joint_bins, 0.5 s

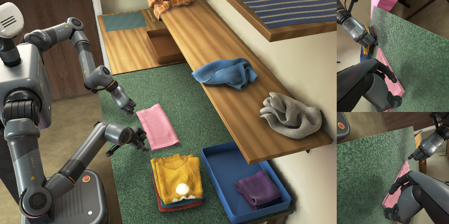R joints -6 59 -17 137 51 -54 -57, 476 -208 50, 60 -15 -79, 3 99 -16, 19, tips 17 22 123, 26 71 125, 6 44 75, -13 40 66. L joints 57 66 -89 135 16 -48 12, 467 52 49, 57 20 -80, -14 98 15, 19, tips 17 -22 124, 26 -71 125, 6 -44 75, -13 -41 67. Torso joints 574. Base. Camera 345 -1092 1070, 19 71 -68, 96 -28 -2

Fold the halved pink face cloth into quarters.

113 138 168 142 169 105 150 68 128 128 128 128 128 128 128 128 128 128 128 128 151 137 137 118 203 155 115 71 128 128 128 128 128 128 128 128 128 128 128 128 127 128 128 128
